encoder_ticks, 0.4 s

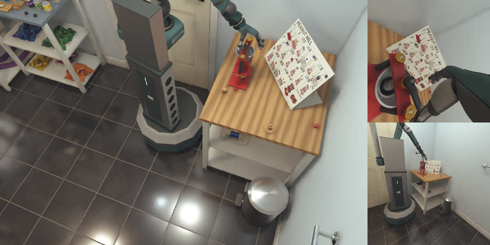R joints 77 13 126 -3 -36, 166 -494 1042, -30 -26 -92, 65 -76 0, 96, tips 16 -11 123, 23 105 125, 7 103 125. Torso joints 679. Base. Camera -872 -896 2125, 38 34 -86, 58 -81 -6
2924,2197,3486,2018,1643,96,16,-11,123,23,105,125,7,103,125,679,0,0,2048

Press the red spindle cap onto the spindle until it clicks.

2926,2175,3471,2063,1657,91,15,-1,124,24,96,125,7,98,125,679,0,0,2048
